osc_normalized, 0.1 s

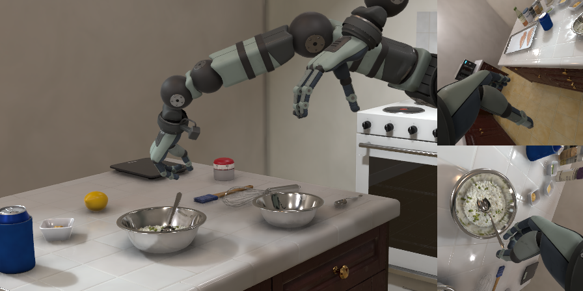R 584 -410 155, -55 -28 -78, 82 -33 -47, 14, tips 10 15 105, 17 49 104, 4 34 92, -10 52 102. L 459 63 354, 0 0 -100, -100 0 0, 81, tips 13 10 103, 18 -89 104, 3 -89 105, -11 -90 102. Camera 978 1110 531, -30 -93 -20, -95 31 -2

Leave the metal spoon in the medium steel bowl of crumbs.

[-0.014, 0.006, 0.017, 0.000, 0.000, 0.000, 0.64, 0.000, 0.000, 0.000, 0.000, 0.000, 0.000, 0.000, 0.000, 0.000, 0.000, 0.000, 0.000, 0.000, 0.000, 0.000, 0.000, 0.000, 0.000, -1.00, 0.000, 0.000, 0.000, 0.000, 0.000, 0.000, 0.000, 0.000, 0.000, 0.000, 0.000, 0.000]
